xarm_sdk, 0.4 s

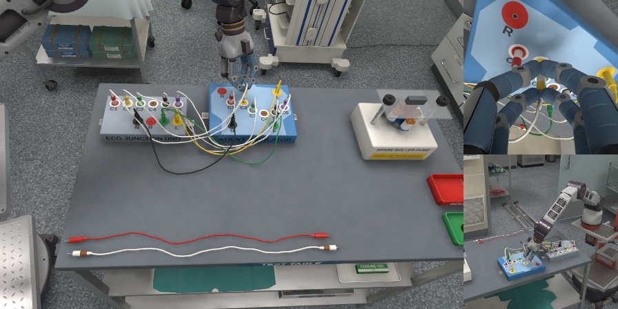R 1020 39 99, 9 -36 -93, 96 29 -1, 0, tips 18 -6 146, 18 5 146, -18 8 147, -18 -9 147. Base. Camera 705 -570 767, 25 49 -84, 93 -35 8
arm.set_servo_cartesian([1020.0, 38.6, 98.8, -179.2, 21.7, 107.0])
arm.set_gripper_position(0)
arm.move_thumb(18.4, -5.9, 145.8)
arm.move_index(18.4, 5.2, 145.9)
arm.move_middle(-18.4, 7.7, 147.1)
arm.move_ring(-18.4, -8.8, 147.4)
base.move(0.0, 0.0, 0.0)

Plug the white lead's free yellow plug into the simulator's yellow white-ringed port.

arm.set_servo_cartesian([1020.0, 38.6, 88.6, -179.2, 21.7, 107.0])
arm.move_thumb(18.4, 1.9, 142.0)
arm.move_index(18.4, -6.1, 140.8)
arm.move_middle(-18.4, -7.5, 140.0)
arm.move_ring(-18.4, 7.2, 139.3)
